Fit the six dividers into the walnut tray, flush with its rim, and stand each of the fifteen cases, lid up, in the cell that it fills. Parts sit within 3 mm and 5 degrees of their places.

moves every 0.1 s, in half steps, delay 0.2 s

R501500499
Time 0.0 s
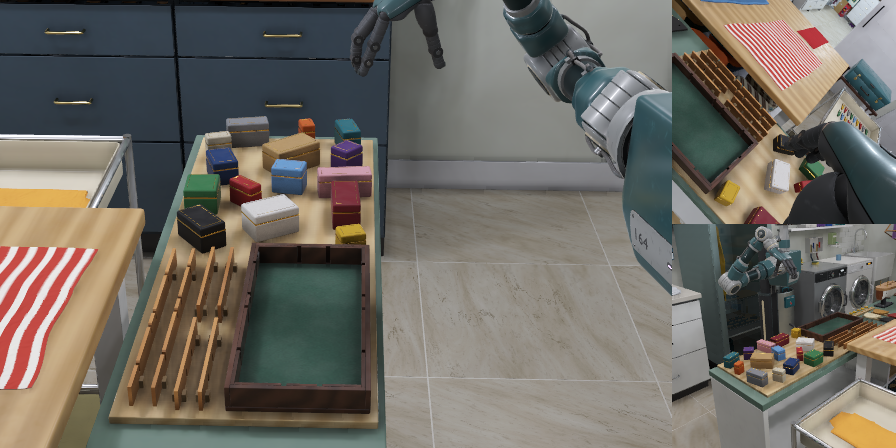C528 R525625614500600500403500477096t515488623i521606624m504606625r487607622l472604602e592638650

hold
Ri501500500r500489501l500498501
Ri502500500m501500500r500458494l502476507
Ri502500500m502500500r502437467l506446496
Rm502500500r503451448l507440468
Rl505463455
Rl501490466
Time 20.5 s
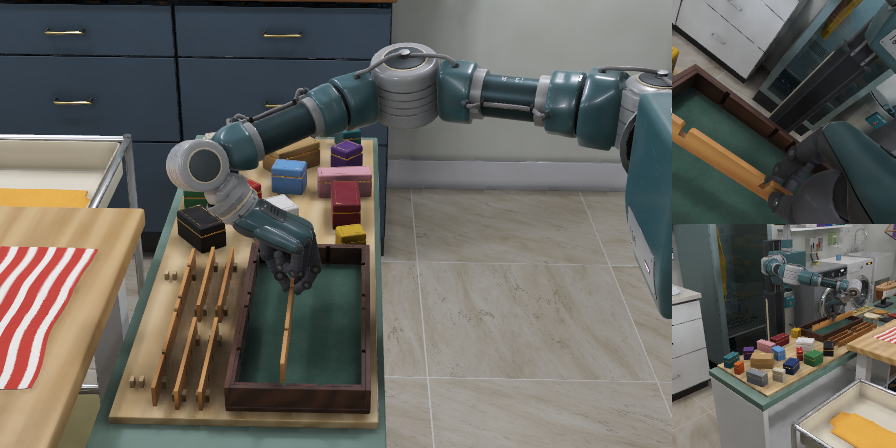C528 R486688564510600498599490496000t515539624i524553626m506554626r490541557l479538554e526627597

R501506499
R501508499
R503508497
R503508497
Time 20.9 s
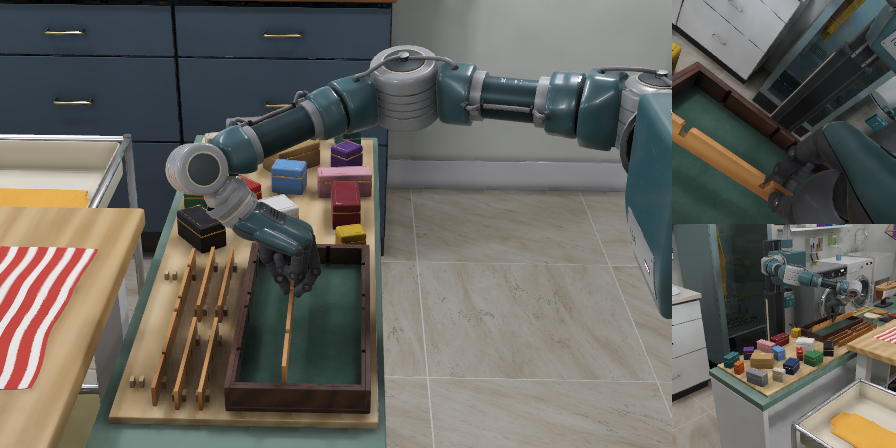C528 R486689564511599498599489497000t515539624i524553626m506554626r490541557l479538554e526628596

R503506497
R501504499
hold
hold
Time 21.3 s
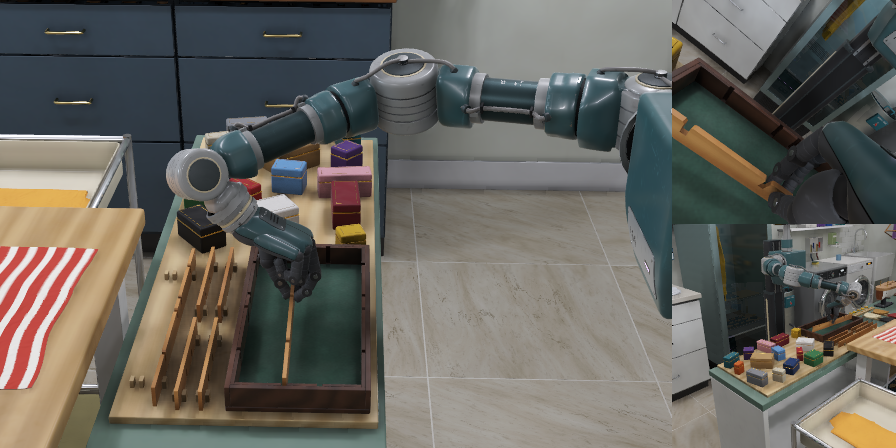C528 R485691564510599498599489497000t515539624i524553626m506554626r490541557l479538554e526630596

hold
R504500496
hold
R506498497499502501500
R506498497
R504500499500502500500
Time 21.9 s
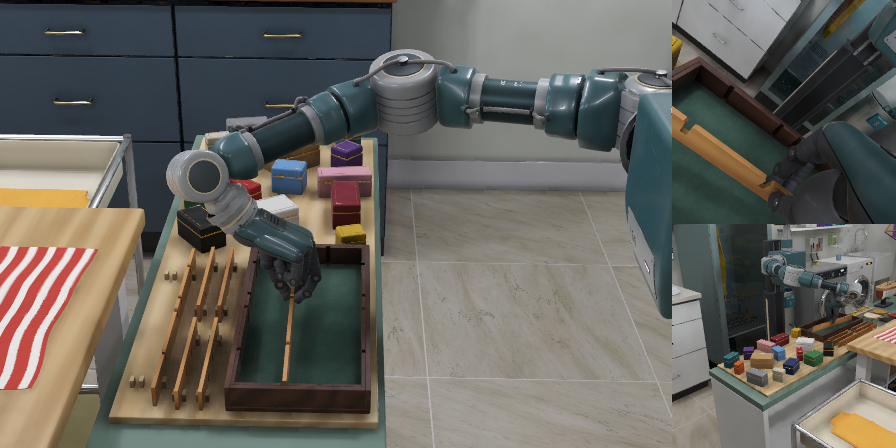C528 R486691564510599498599489497000t515539624i524553626m506554626r490541557l479538554e526630596

R501500499500500500500
R500500497500498500500
R500500497
hold
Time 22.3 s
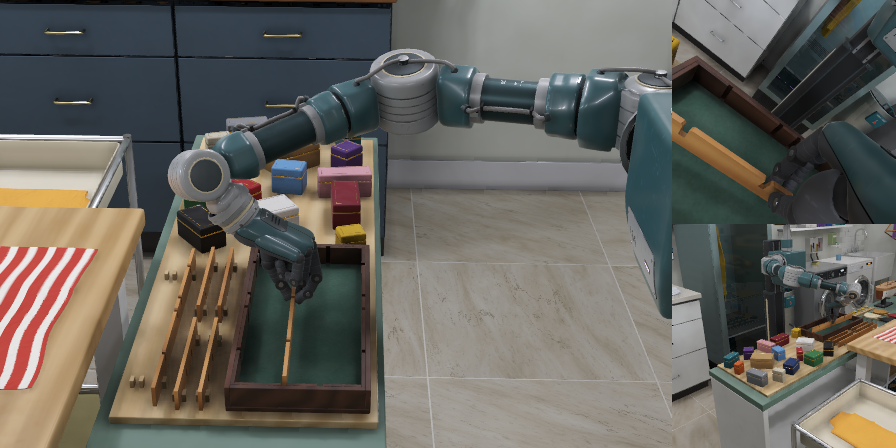C528 R486691564510599497599490496000t515539624i524553626m506554626r490541557l479538554e526630596

R503500497
R503500497
hold
hold
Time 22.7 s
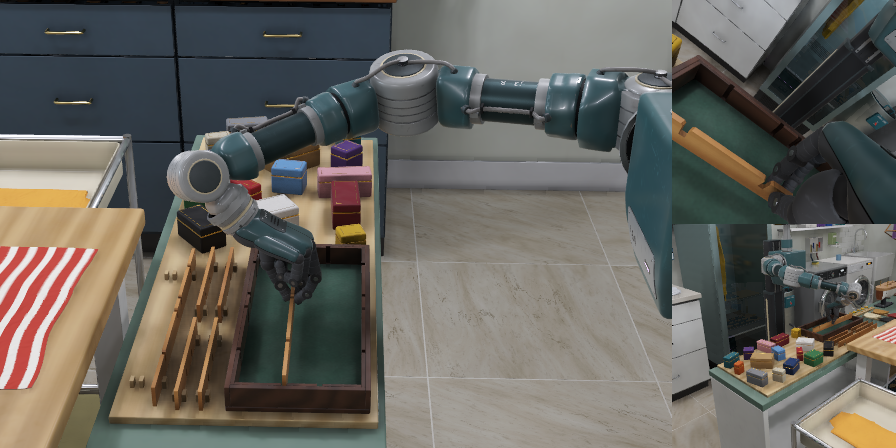C528 R486691564510599497599490497000t515539624i524553626m506554626r490541557l479538554e526630596

R503500497
R501504499
R503508500e497500494
R503510500
R501508499499500499500
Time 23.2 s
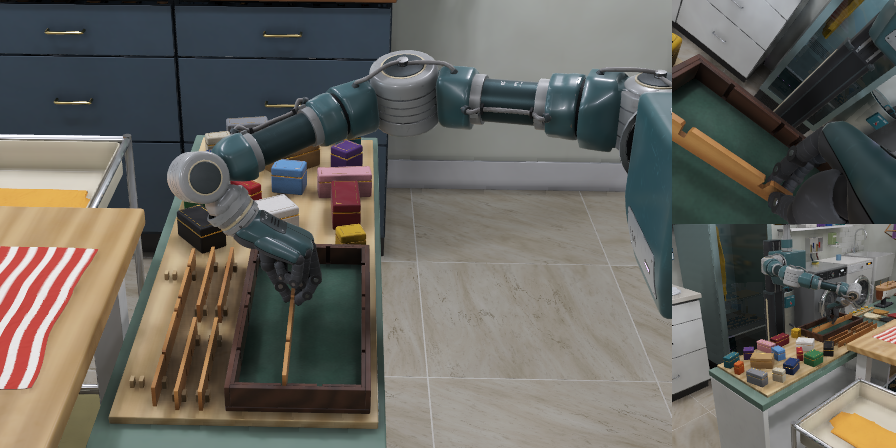C528 R486692564510599497599490497000t515539624i524553626m506554626r490541557l479538554e526630596

R501508499
R501508499
R503506500
R503506500
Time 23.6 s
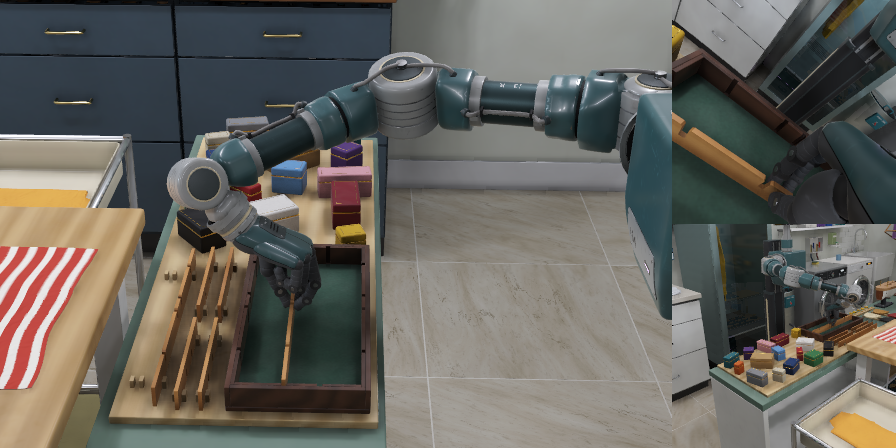C528 R486694564511599496599489497000t515539624i524553626m506554626r490541557l479538554e526631595

R501506499
R503506497
R503502497499500499500
hold
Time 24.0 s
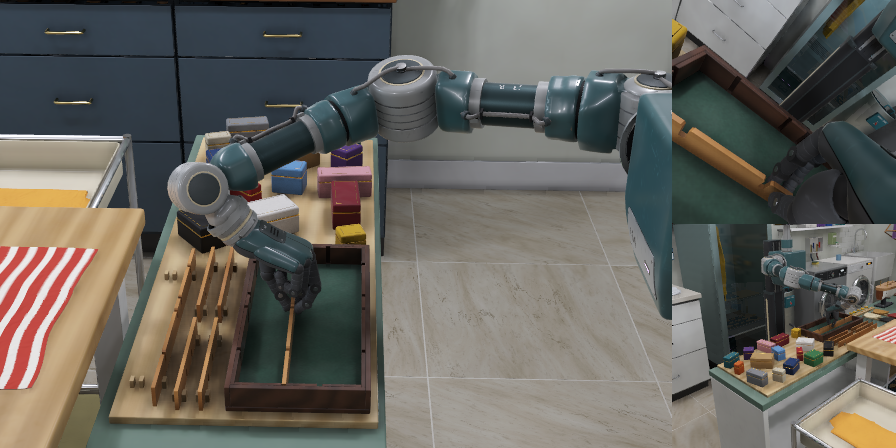C528 R485696564511599496599489497000t515539624i524553626m506554626r490541557l479538554e526632595

hold
Rt502514495i498492497m500493497l500499500
Rt500505498i499497499m500497499l500499500
Rt500499500i500501500m500501500l500501500
R503500497t500499500i500501500l500501500
R503494497t500499500i500502500m500502500
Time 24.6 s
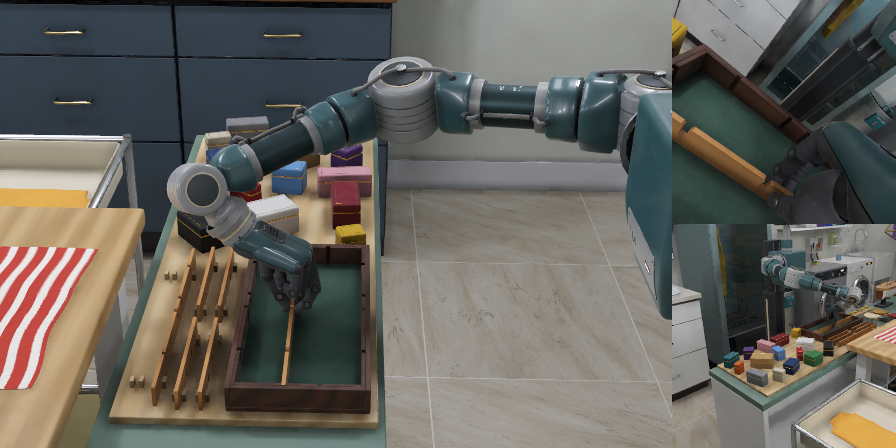C528 R485696564512599496599488497000t515538624i523554626m506554626r490541557l479538554e526632595

R501484499500502500500t500498500i500502500m500502500l501500500
R496458499501514501500t500495500i500507500m500506500r500500502l501500501
R487438496501532501500t500492500i500509500m500509500l500500503
R476448493501556501500t500494500r500499506e503484508
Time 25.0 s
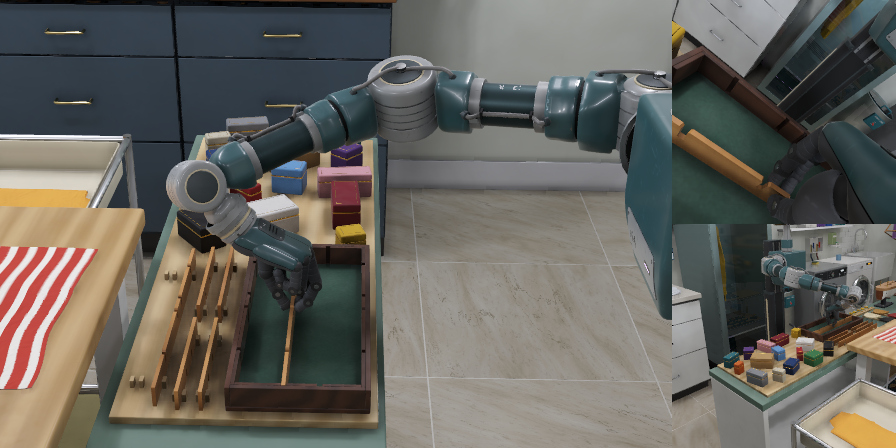C528 R485694564512599496599488495006t515536624i523557626m506557626r490541557l479538554e526632595

R469472492500576500500m500504499l500500503e507496516
R465486490500586500500r500500502l501501503e513500527
R465494490500588500500i500500499r500500502l501500502
R465498490501588501500r500500502l500500501
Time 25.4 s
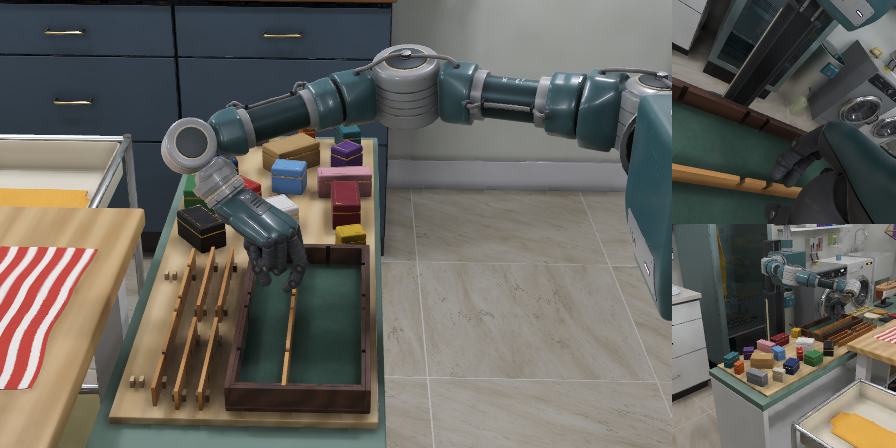C528 R479685563509599492587489453021t515529624i523565626m506565625r490540563l478538558e527628598

R465500490501586501500l500500501
R463500489500586500500r500500502e530500552
R463500489500588500500e534490554
R465500488501588501500e533486552
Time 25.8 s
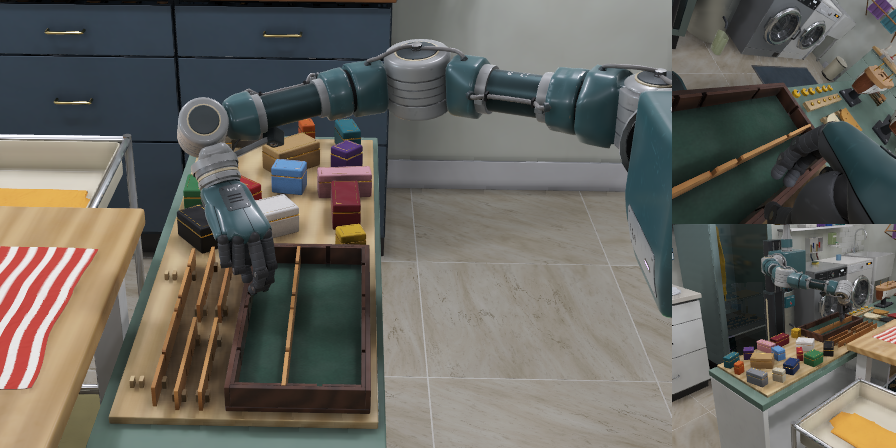C528 R471685561503599490542489410021t515529624i523565625m506565625r490540565l479539559e531629607

R466498489500586503500e533484546
R466500489500586503500e530482538
R465498490500586503500e517466523
R469500489500580500500e511454508
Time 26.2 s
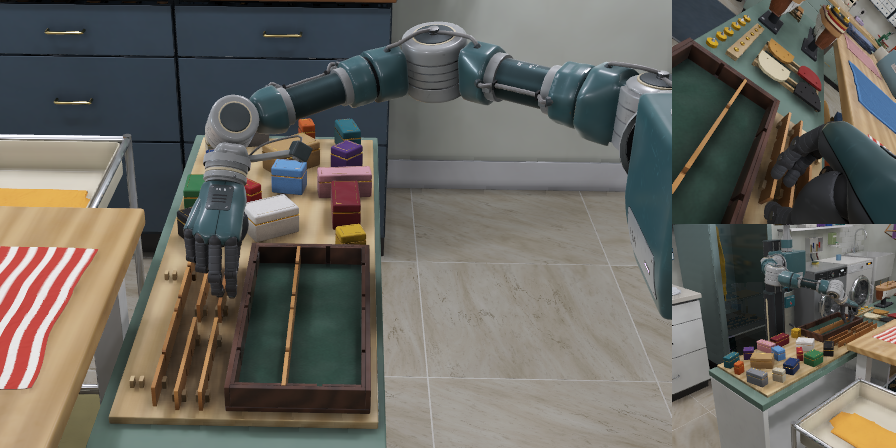C528 R462685559498599490480490403021t515529624i523565625m506565625r490540566l479539560e538626618

R470498487500572500500e498436487
R474500489501564501500e491426472
R477498492501556501500e484422456
R480498492500552500500e480414435
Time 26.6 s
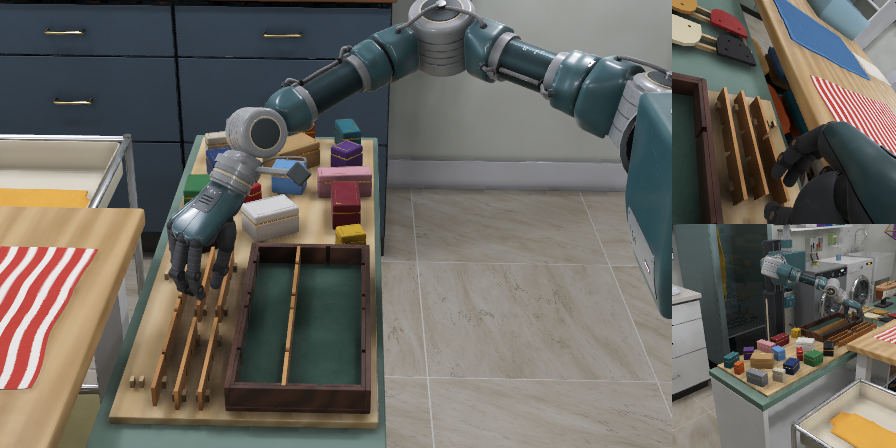C528 R454685557493600494427491433021t515529624i523565625m506565625r490540566l479539560e540612618

R480498494500550500500e477410412
R483498494500546500500e481436422
R486502494500540500500e484476451
R487506496499540499500e486504475
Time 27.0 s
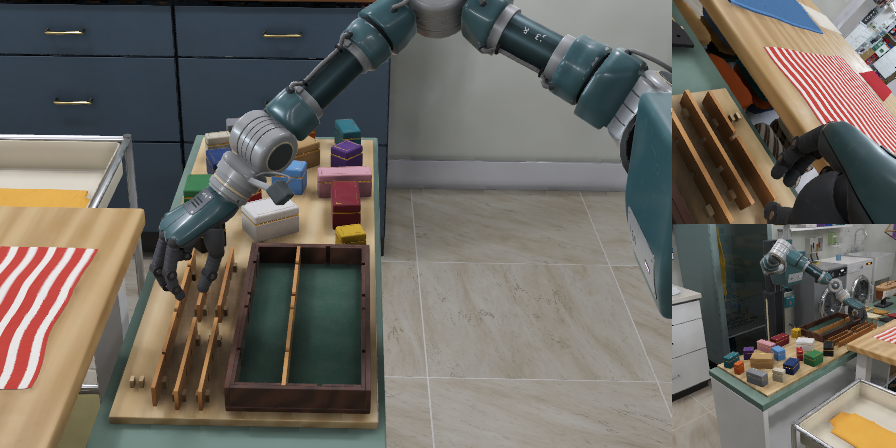C528 R450685556492600496409491459021t515529624i523565625m506565625r490540566l479539560e537597606

R486506494500540500500e484518485
R486516492500538500500e482534490
R484534490500538500500e476552490
R487538493500530500500e477550489
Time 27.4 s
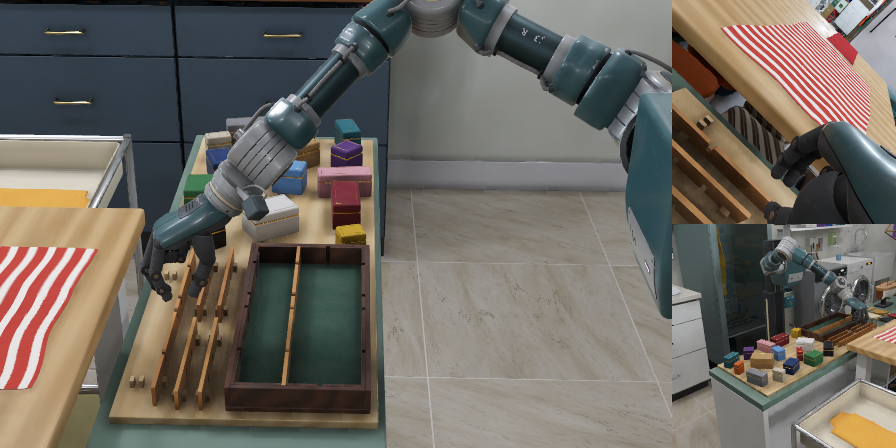C528 R446686556491600499401491487021t515529624i523565625m506565625r490540566l479539560e534595599

hold
R501502499
hold
hold
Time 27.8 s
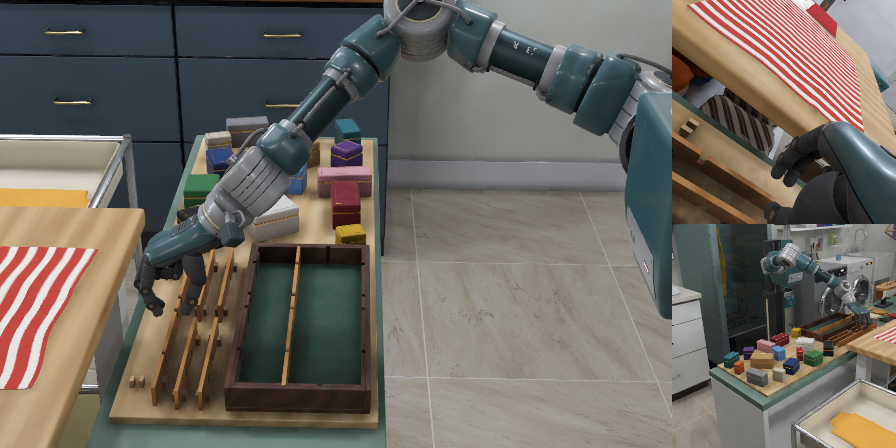C528 R443692555491600500400491504021t515529624i523565625m506565625r490540566l479539560e530603597

R503514494t500505500i500496500m500496500e496522504
R503528494e493540510
R503530494t500505500i500496500m500496500e493542510
R501520496t500504500i500496500m500496500e494530506
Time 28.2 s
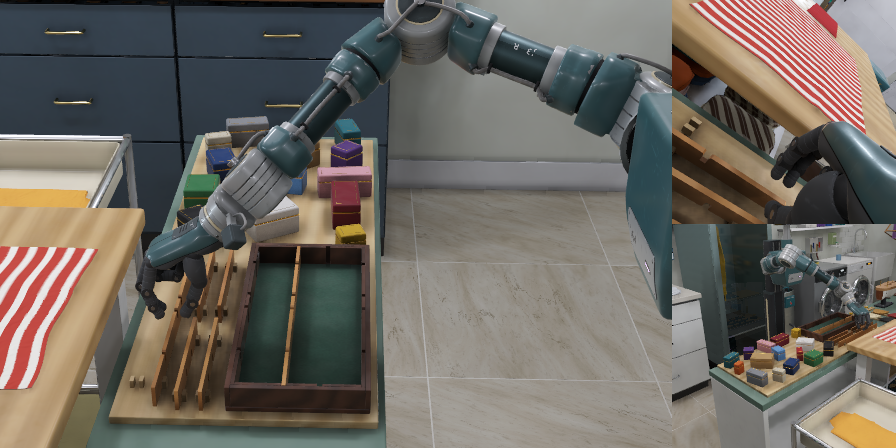C528 R444694555491600500400491504017t515531624i523563625m506563625r490540566l479539560e530604598

R503512494t500504500i500496500m500496500e497524506
R503504497t500504500i500496500m500496500e499520507
Rt500504500i500496500m500496500
Rt500504500i500496500m500496500
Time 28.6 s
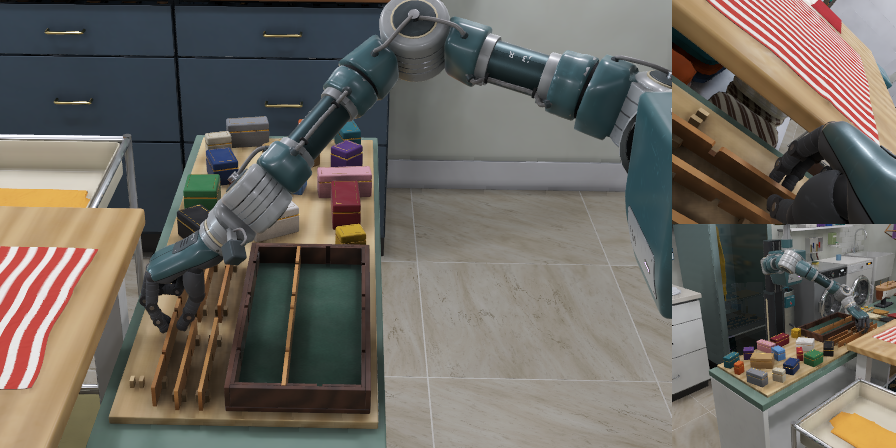C528 R444698554491600500400491504006t515536624i524558625m506558625r490540566l479539560e529611600

R503500497t500500499i500498500m500498500
Rt501507497i499497498m500497498r500500499l500500499
Rt502515494i498494497m499494496r500500497l501500497
Rt502520492i498491496m499492495
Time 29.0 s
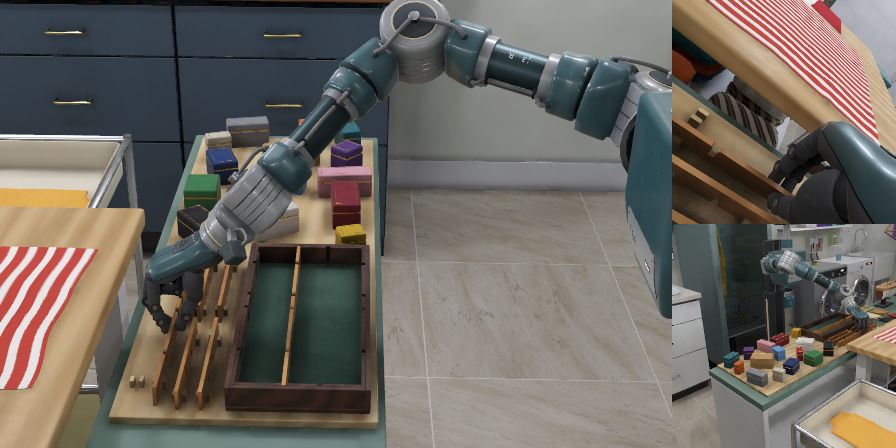C528 R444698554491600500400491504002t515538624i524555625m506555625r490540566l479539560e529612600

Rr500500498l501500497
Rt502518493m500492496l501499497
R501498499
hold
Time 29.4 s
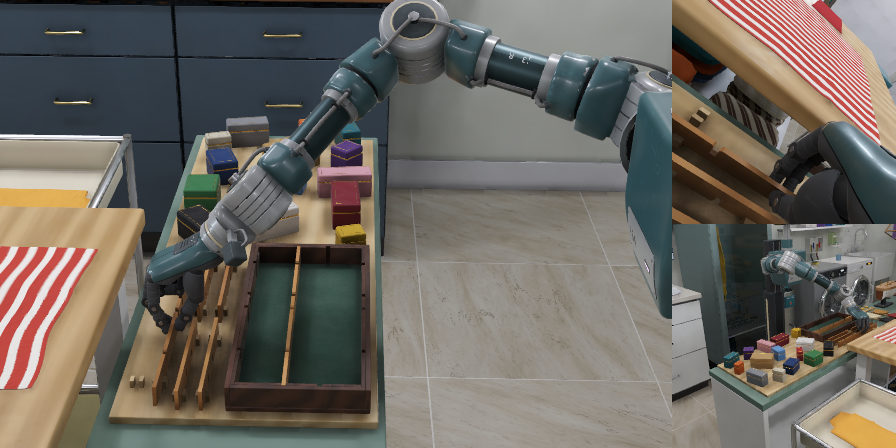C528 R444698554491600500400491504000t515540623i523555625m506555624r490540563l479539556e529612600

hold
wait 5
R503482497e503504508
R506460497e509502520
R521430498e520492537
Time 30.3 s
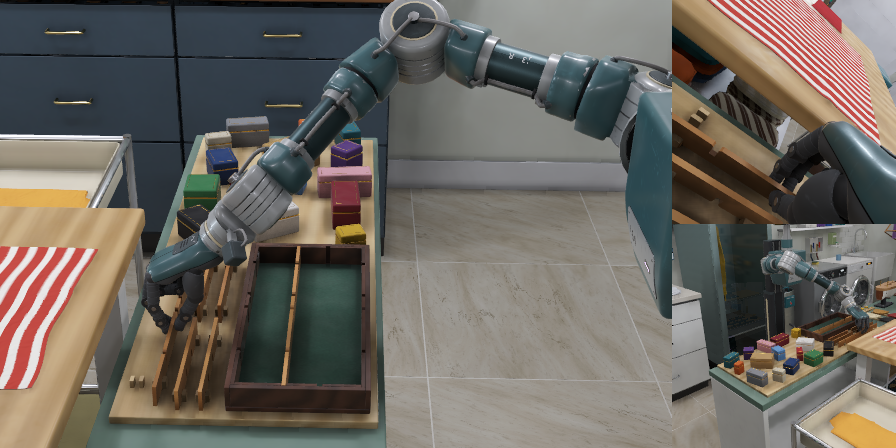C528 R444697554491600500400491504000t515540624i523555625m506555624r491540563l480538555e529612601

R541414498e530472544
R582434497
R617472495
R634496495e544486555
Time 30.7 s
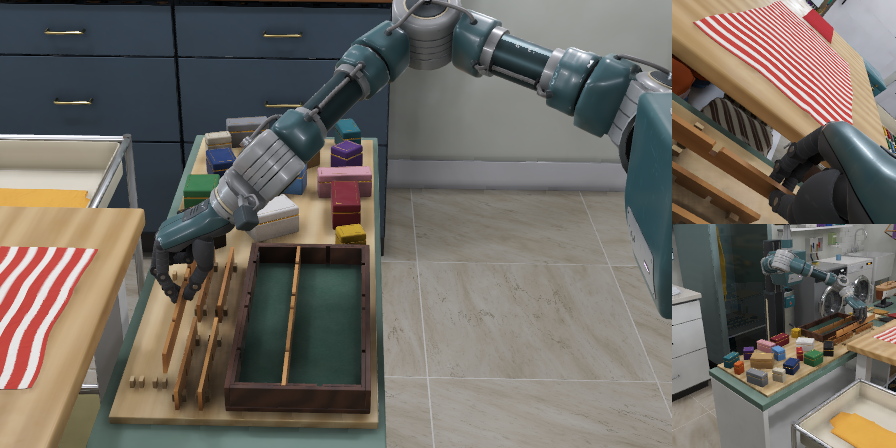C528 R453682554490600500401490504000t515540624i523555625m506555624r491540563l480538555e536607610

R634502495e543490551
R636502493e540496545
R630504493e534500537
R603512495e523506525
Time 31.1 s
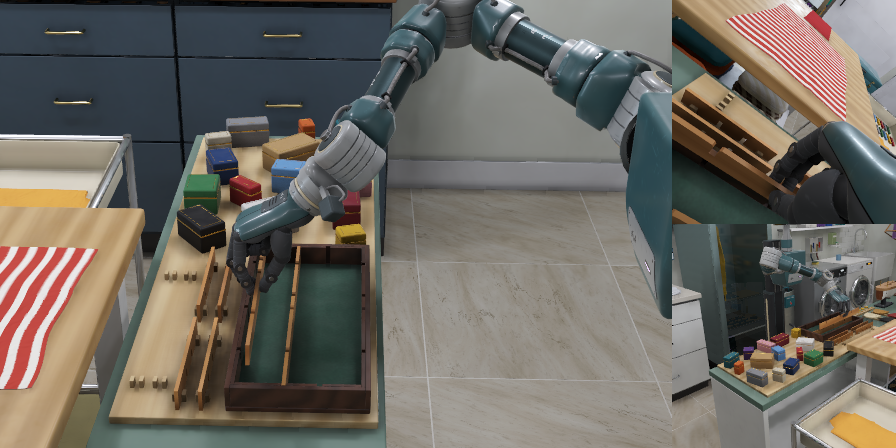C528 R477681554490599500401490504000t515540624i523555625m506555624r491540563l480538555e543605619

R569520495e511512517
R534518497e503510506
R513508498
hold
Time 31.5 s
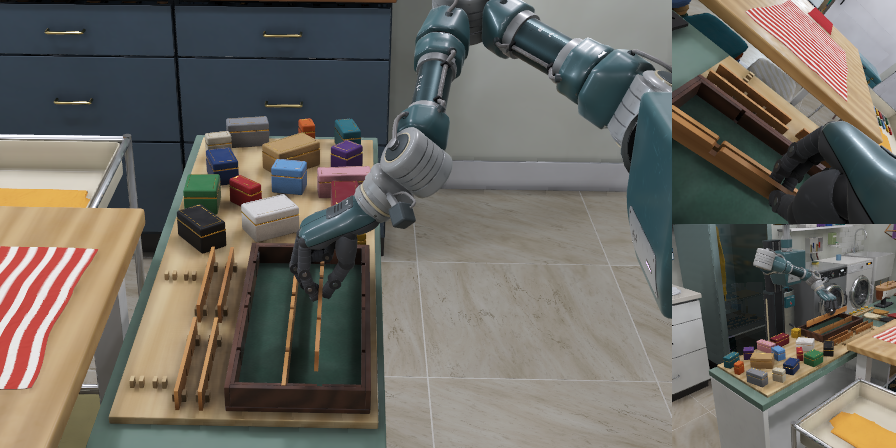C528 R496684553490599500401490504000t515540624i523555625m506555624r491540563l480538555e548606625

hold
R503508497503500497500
R500514497503502494500
R500514497
R500508497
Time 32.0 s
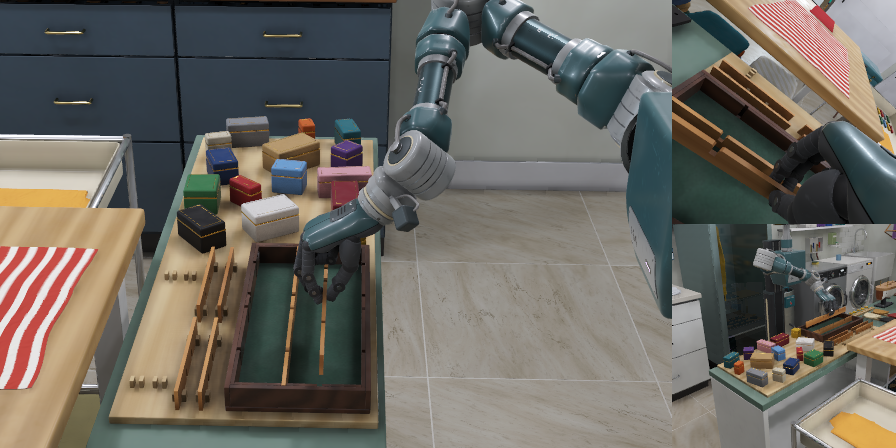C528 R496685553491600501400491504000t515540624i523555625m506555624r491540563l480538555e548607625

R501504499
hold
hold
R503500497
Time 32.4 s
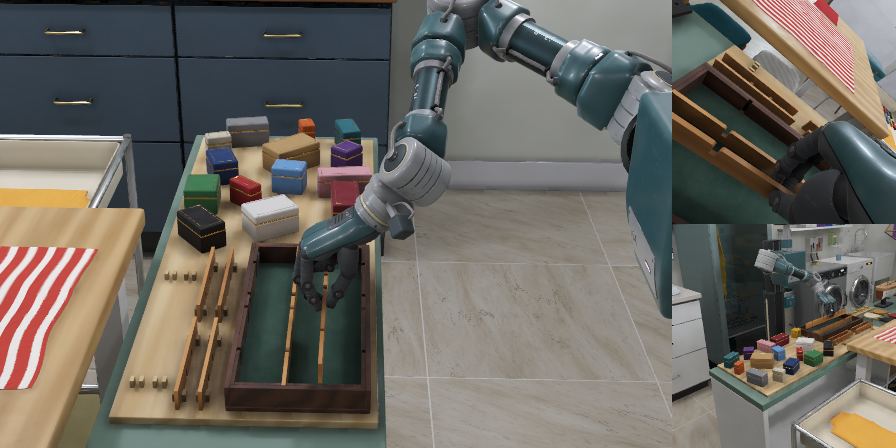C528 R496687553493600501400493504000t515540624i523555625m506555624r491540563l480538555e547607624

R501502499
R501504499
R501506499
R501508499
R501508499
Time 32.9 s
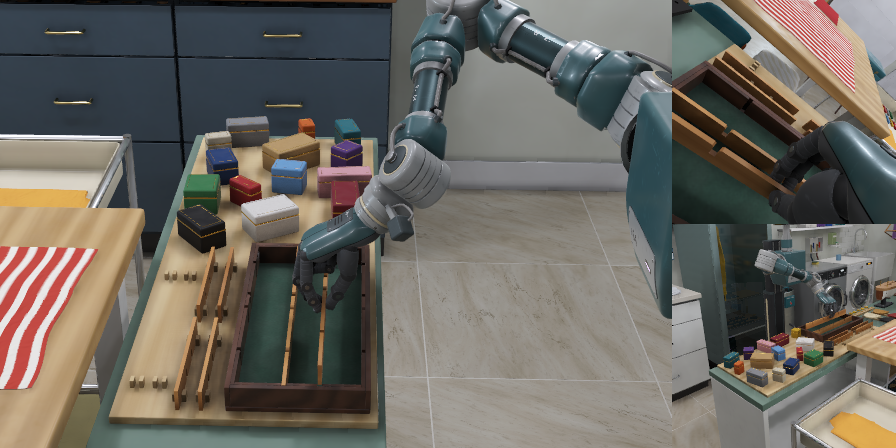C528 R496688553493600501400493504000t515540624i523555625m506555624r491540563l480538555e547608624

R503508497
R503506497
R501506499
hold
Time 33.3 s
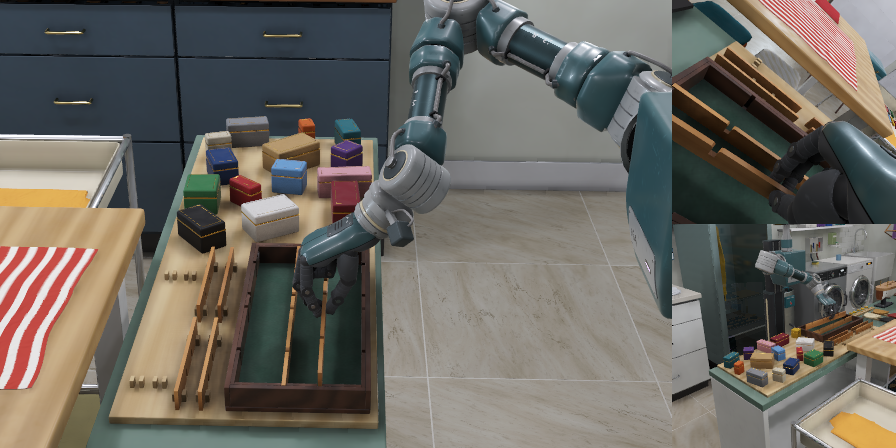C528 R496690553493600501400493504000t515540624i523555625m506555624r491540563l480538555e546609624

hold
hold
R501498496
hold
R500500494500498500500
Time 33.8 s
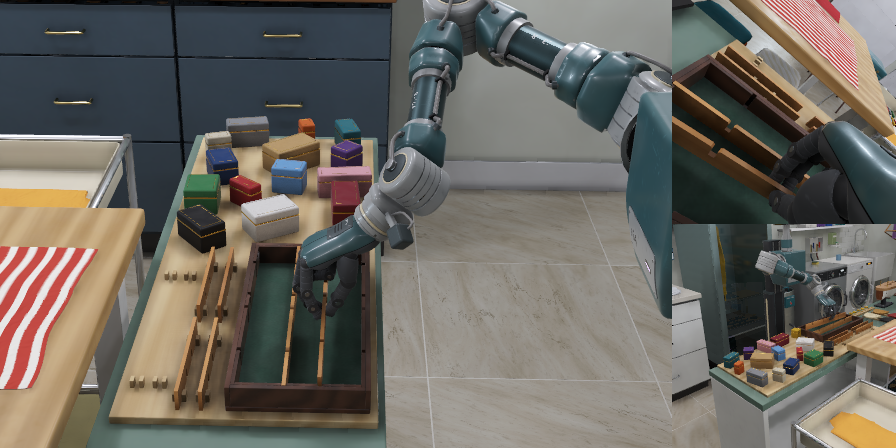C528 R496691553493600501400493504000t515540624i523555625m506555624r491540563l480538555e546610624

hold
hold
hold
R503500497500502500500
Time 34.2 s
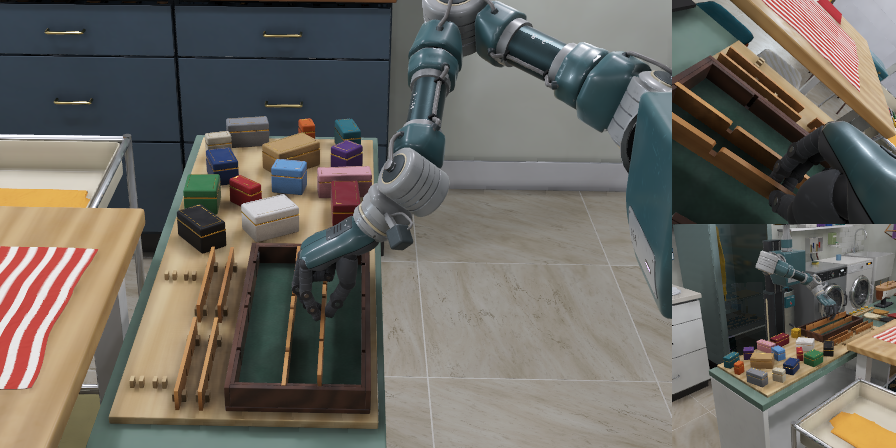C528 R496691553493600501400493504000t515540624i523555625m506555624r491540563l480538555e545610624

R504500499
hold
R501500499
R500502497
hold
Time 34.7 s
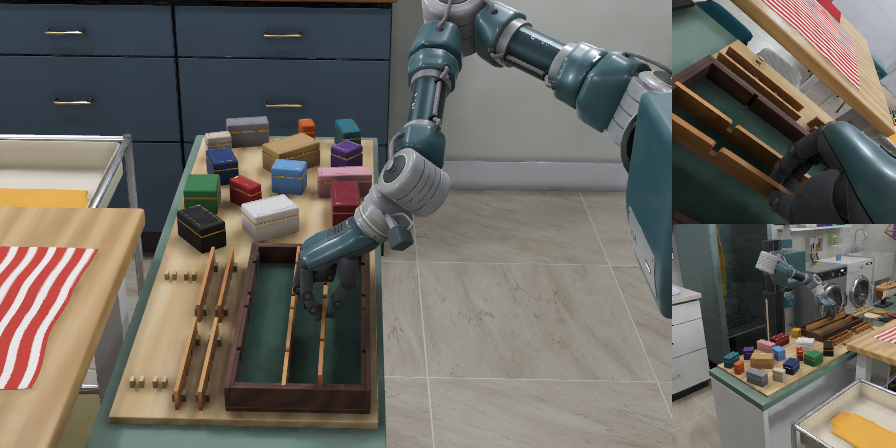C528 R496691553493600501400493504000t515540624i523555625m506555624r491540563l480538555e545610624

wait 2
R503500497
R501506499
R503510500
R501510499
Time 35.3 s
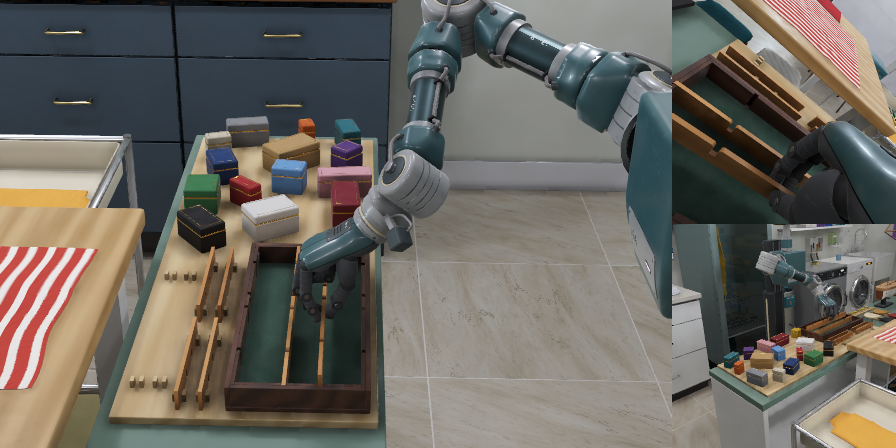C528 R496692553493600501400493505000t515540624i523555625m506555624r491540563l480538555e545610623

R503508497
R503508497e501518507
R503508497e501522507
R501508499e501518504
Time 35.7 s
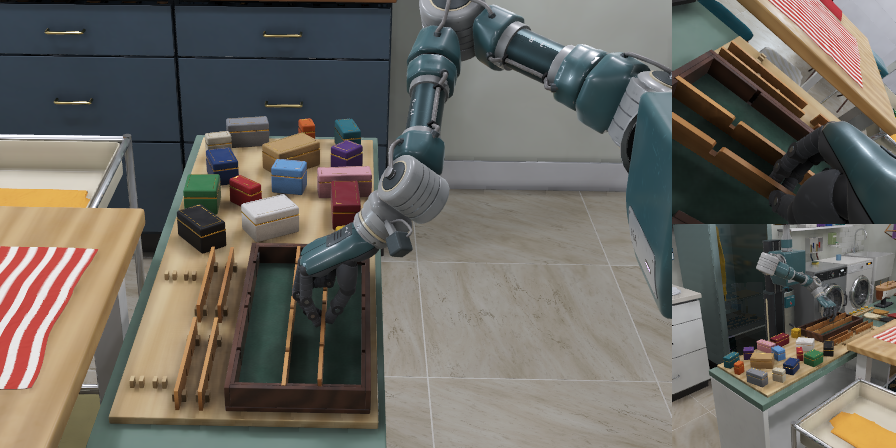C528 R496694553493600501400493505000t515540624i523555625m506555625r491540563l480538555e545612623

R500508497
R501508499
hold
hold
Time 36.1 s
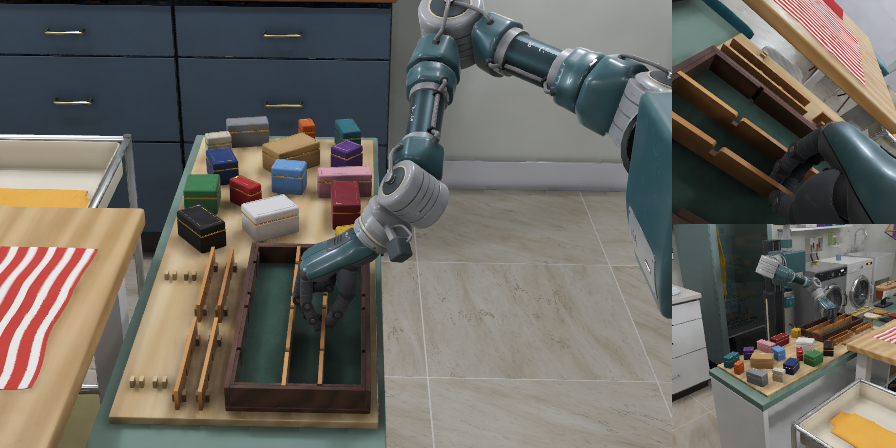C528 R496696553493600501400493505000t515540624i523555625m506555625r491540563l480538555e545616624

Rt501510497i499495498m500495498l499500500
Rt500501500i500499500m500499500l499500500
Rt500499500i500501500m500501500l501500500
R503500497t500499500i500502500m500502500l501500500
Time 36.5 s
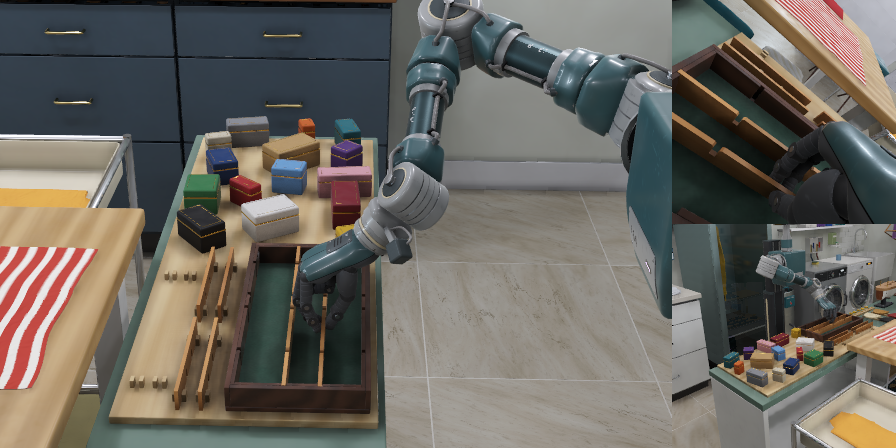C528 R496696553493600501400493505000t515540624i524555625m507555625r491540563l479538555e545616624

R503496497t500498500i500502500m500502500
R500484497t500498500i500503500m500503500
R489454494t500492500i500507500m500507500r500500501l500500501
R472430489r500500502l500501503
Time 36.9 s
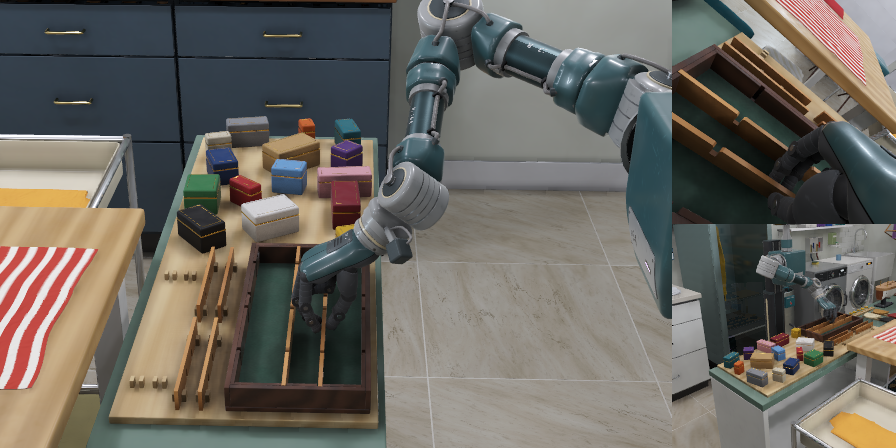C528 R496696553493600501400493505005t515537624i524558625m507558625r491540563l479538555e545615624

R433442474t500494500e481464470
R396470460500500503500r500500502l500501503e457478444
R377490451
R375498453
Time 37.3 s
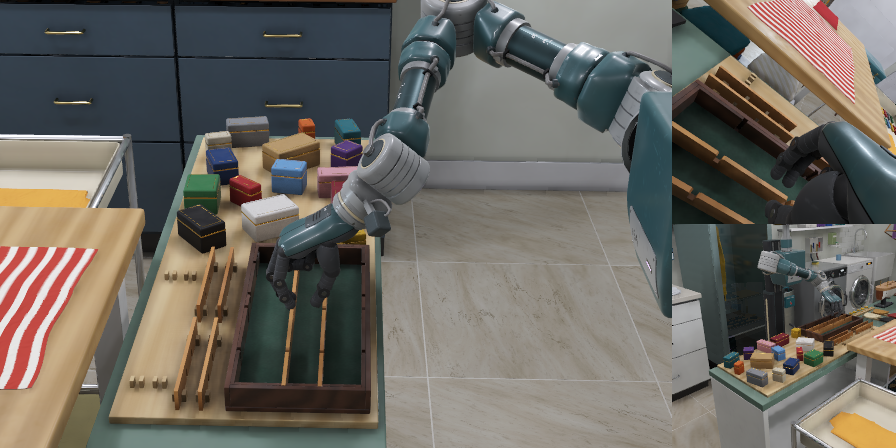C528 R486684549493600501400493505019t515530624i524564625m507564625r491540565l479539557e544609622

R379502454500498503500l500500501e450518425
R385508457499498504500e454522424
R419530468e464532439
R457548483e477538463
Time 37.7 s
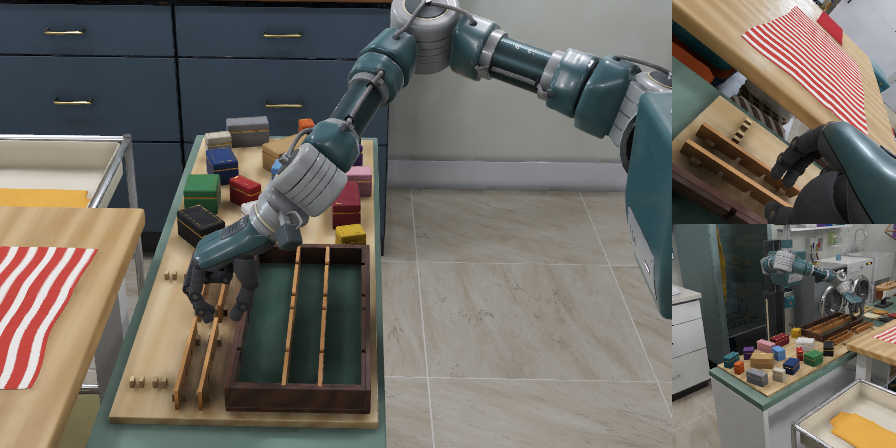C528 R459684540493600501400493504020t515529624i524564625m507564625r491540566l479539559e533610606

R487540493
R499516499500500503500
hold
hold
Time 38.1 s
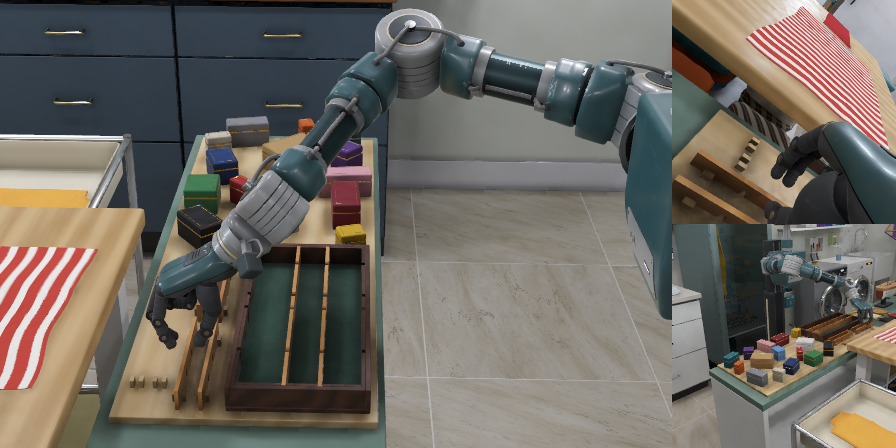C528 R450692536492600500400492504020t515529624i524564625m507564625r491540566l479539559e527616597

R503514497t500502500i500498500m499498500
R501526499t500504500i500496500m499496500
R503528500m500496500
R503520500t500504500i500496500m500496500
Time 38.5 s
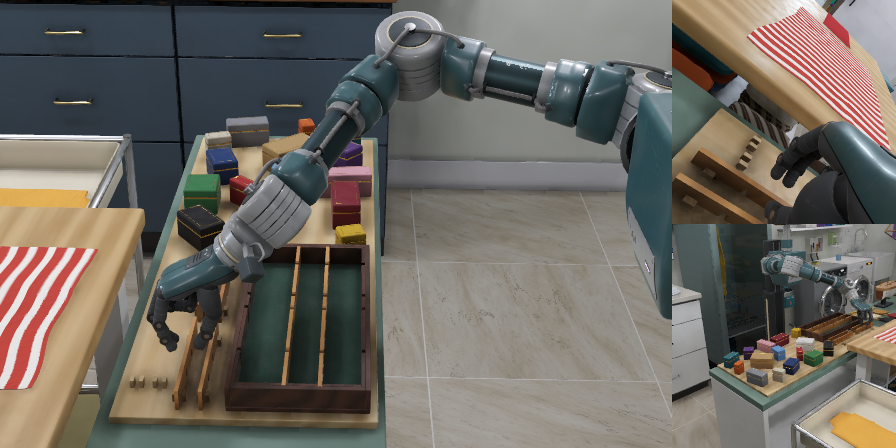C528 R451694536491600500400491504018t515530624i524563625m506563625r491540566l479539559e527617597

R504512499t500504500i500496500m500496500
R501504499i500496500m500496500
R501500499499500501500t500504500i500496500m500495500
Rt500504500i500495500m500495500
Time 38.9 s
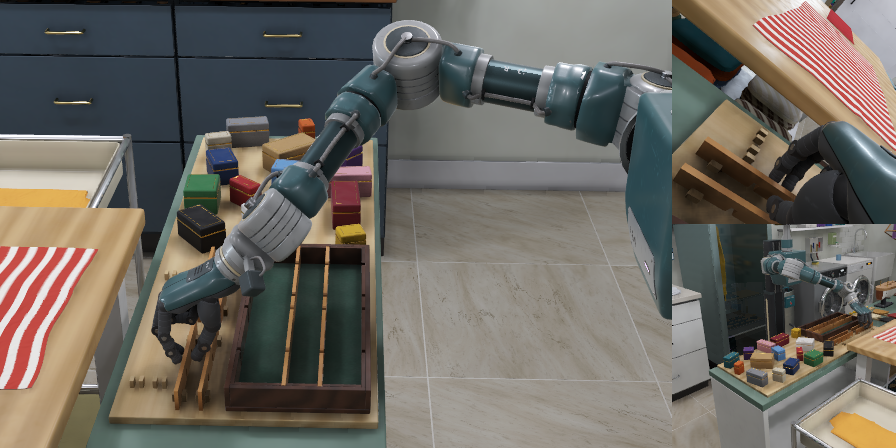C528 R451698537491600500400491504008t515535624i524558625m506558625r491540566l479539559e527620597

Rt500504500i500495500m500495500
R503500497t501500500i500498500m500499500
Rt501508497i499497498m500497497l500500499
Rt502515494i498494497m499493496r500500497l500500498
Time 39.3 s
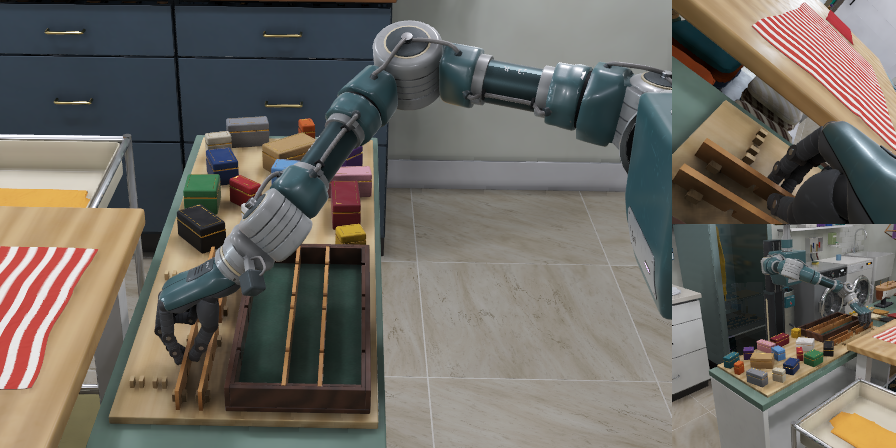C528 R450698537491600500401491504002t515537625i524554626m506554626r491540566l479539559e527620597

Rt502518493i498492497m499492496l501500497
Ri498492497l501500497
Rm500491496l501499497
hold
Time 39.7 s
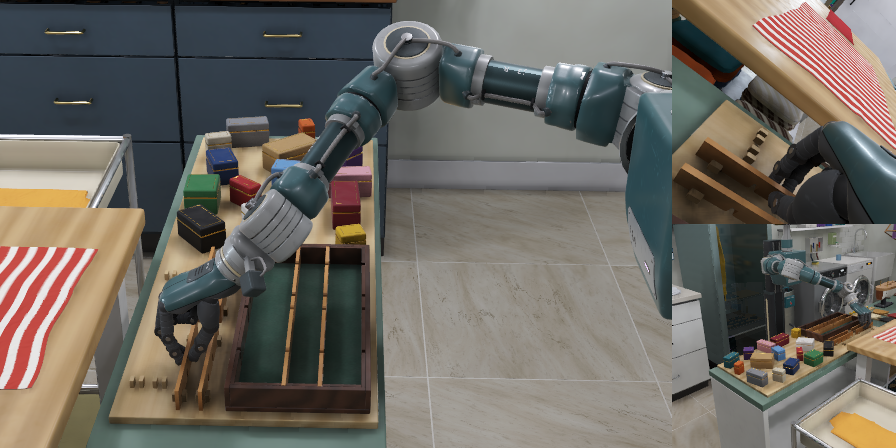C528 R450698537491600500401491504000t515539624i524554625m506554625r491540563l479539557e527620597

hold
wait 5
R501486499
R504468499501502501500
R510436499501510501500e504458499
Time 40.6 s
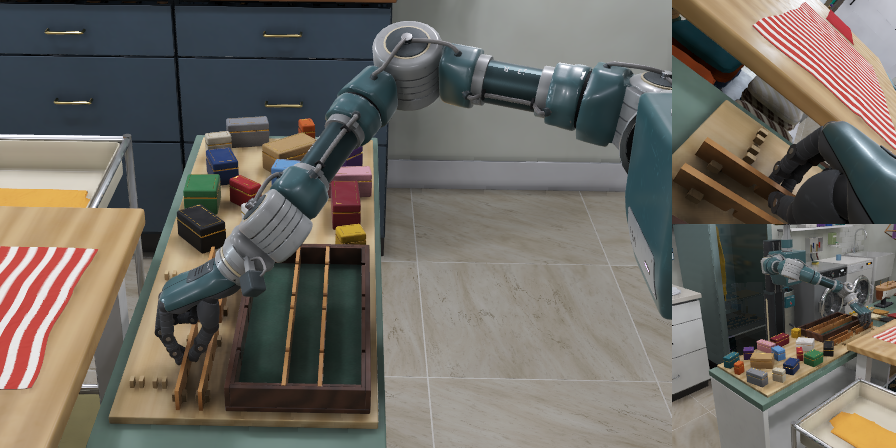C528 R450698537491600500401491504000t515539624i524554625m507554625r491540563l479538555e527620597

R520416497500520500500
R537430494500542500500
R554466494501562499500e491478466
R564490492501570499500e486486452
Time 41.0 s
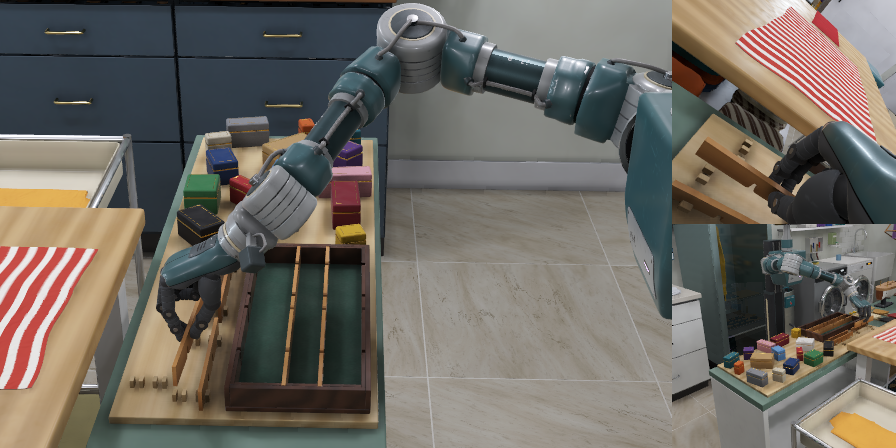C528 R452686537490599500401490511000t515539624i524554625m507554625r491540563l479538555e528613598

R564498492501574499500e484492445
R565500494501574499500
R564498492501574499500
R564500492500574500500
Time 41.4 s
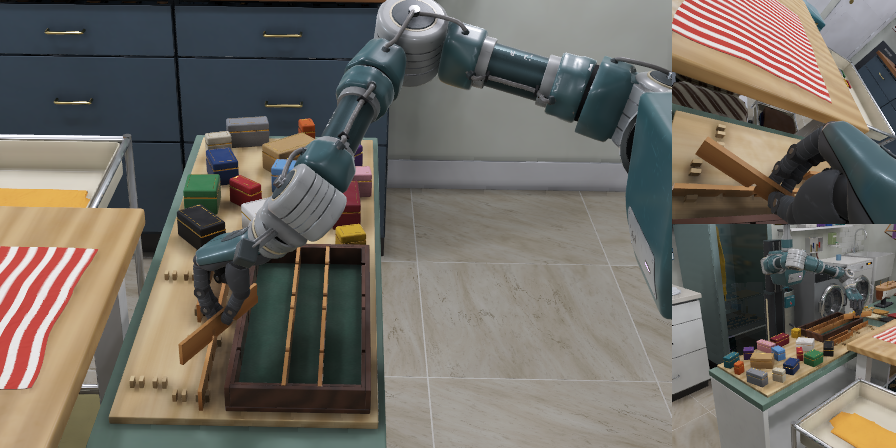C528 R465682536492600504417491556000t515539624i524554625m507554625r491540563l479538555e526609589

R565502494500574500500e487520453
R565502494501574499500e491508455
R562502494501572499500e497486455
R552512495501562499500e498486459
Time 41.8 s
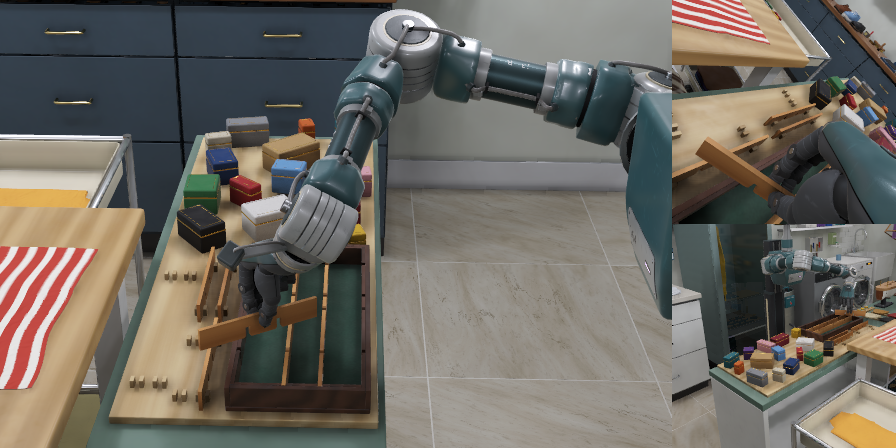C528 R478682535495600507457491590000t515539624i524554625m507554625r491540563l479538555e523612580

R540520497501546499500e497502475
R523516497501526499500
R510506499
hold
